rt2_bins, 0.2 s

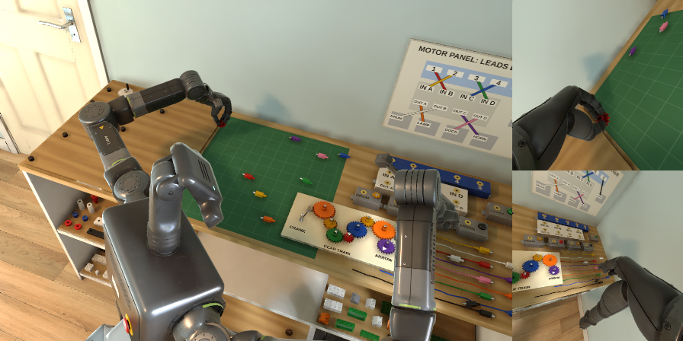R 565 -215 324, 0 0 -100, 100 0 0, 96, tips 15 -12 123, 21 106 124, 4 106 125, -13 107 122, -28 104 102. L 456 562 98, 0 0 -100, -96 -28 0, 9, tips 15 -35 124, 24 -59 124, 6 -59 125, -10 -43 56, -22 -42 51. Base. Camera -47 -501 1058, 37 59 -72, 87 -49 4

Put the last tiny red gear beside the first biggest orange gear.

0 128 128 128 128 128 128 0 128 128 128 128 128 128 128 128 128 128 128 128 128 128 128 143 93 128 129 129 106 255 128 128 128 128 128 128 128 128 128 128 128 128 128 128 128 128 128 128
